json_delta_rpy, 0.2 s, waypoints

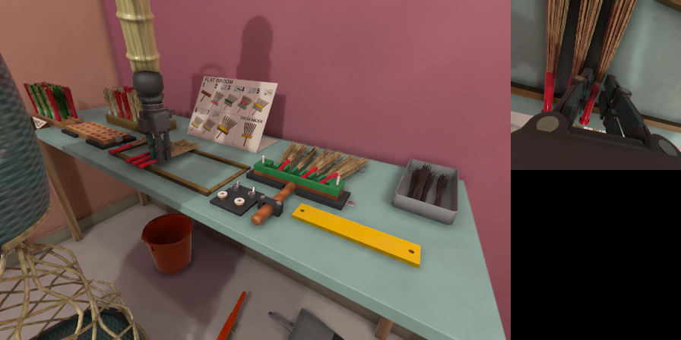R 484 47 35, 0 0 -100, 19 -98 0, 23. Base. Camera 175 -690 355, 65 62 -45, 70 -72 2

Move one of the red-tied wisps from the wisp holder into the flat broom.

{"arm": {"position": {"x": -0.1, "y": 0.0, "z": 0.1}, "grip": 0.12}}
